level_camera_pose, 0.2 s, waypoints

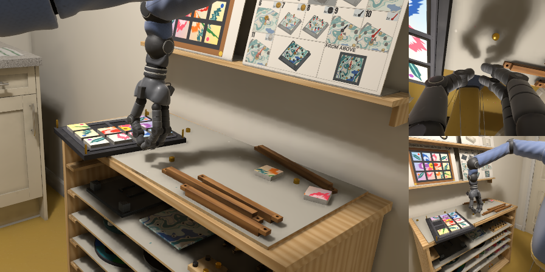R -136 418 1125, -11 99 -10, 78 2 -63, 11, tips 0 -16 175, 15 18 177, -15 16 177. Base. Camera 493, 2 33 94, 100 -7 0
R466604531489599490578502437011t500500500i500500500m500500500 B500500500

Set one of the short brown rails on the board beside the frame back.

R477604524486598486558496418012t500501500i500499500m500498500
